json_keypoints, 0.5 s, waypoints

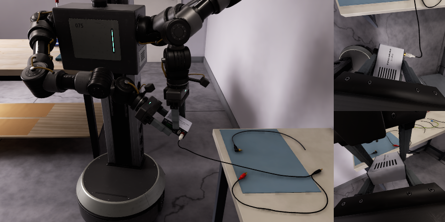R 422 373 108, 15 85 -51, 99 -13 7, 71. L 424 400 136, 8 8 -99, 99 -14 7, 69. Camera 1184 486 600, -86 -15 -49, -17 99 1
{"right": {"points": [404.1, 271.4, 168.5, 377.3, 379.3, 104.5, 467.1, 367.1, 110.7]}, "left": {"points": [414.2, 390.6, 255.6, 468.4, 393.6, 139.6, 380.0, 405.8, 133.1]}}

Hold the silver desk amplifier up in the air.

{"right": {"points": [404.6, 271.8, 169.1, 383.3, 379.0, 105.5, 462.2, 368.2, 111.0]}, "left": {"points": [413.5, 390.0, 255.1, 478.0, 391.9, 140.3, 370.9, 406.7, 131.6]}}
